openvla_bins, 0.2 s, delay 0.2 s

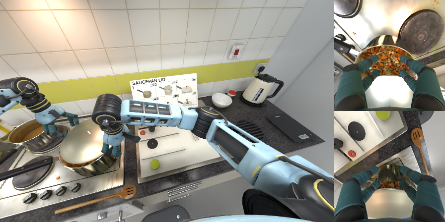R -196 141 460, -18 65 74, -29 68 -67, 44, tips 19 -30 131, 19 30 131, -19 31 131, -19 -30 131. L -452 86 513, 17 73 66, 28 -68 68, 44, tips 19 30 131, 19 -30 131, -19 -31 131, -19 31 131. Base. Camera 618, 0 -71 -71

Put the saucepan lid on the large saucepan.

120 129 127 128 128 128 101 128 128 128 128 128 128 128 128 128 128 128 128 121 129 127 128 129 128 100 128 128 128 128 128 128 128 128 128 128 128 128 128 128 128
